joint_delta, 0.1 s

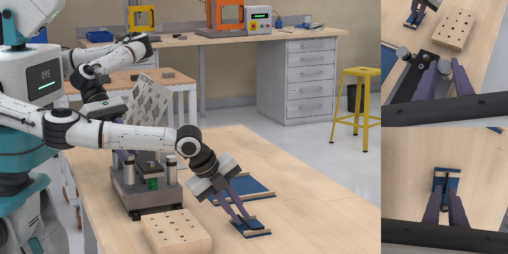R joints 79 17 -80 32 -86 56 66, 750 -176 33, 42 32 -85, 72 45 53, 14. L joints 102 4 -96 112 57 -75 -92, 442 -130 166, 59 -32 -74, -47 -88 1, 29. Torso joints 375. Base. Camera 954 -1492 636, -23 94 -27, 97 23 -3

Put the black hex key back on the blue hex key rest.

R522533494560493520538506 L501501502502501498501471 B500500500
